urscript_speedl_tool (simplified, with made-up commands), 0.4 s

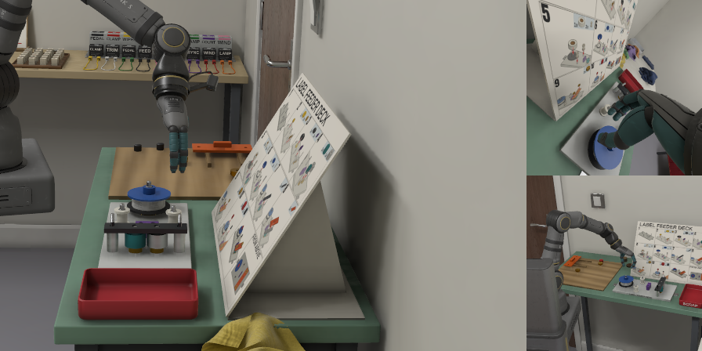R -129 438 1477, 0 100 0, 11 0 -99, 33, tips 13 17 105, 20 62 105, 5 62 105. Base. Camera 541, 1 29 96, 100 -5 0

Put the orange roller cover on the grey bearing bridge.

speedl(in_tool([0.065, -0.233, 0.013, 0.00, 0.00, 0.00]), a=5)
rq_move(151)
set_thumb([0.000, 0.000, 0.000])
set_index([0.000, 0.000, 0.000])
set_middle([0.000, 0.000, 0.000])
set_base([0.000, 0.000, 0.000])
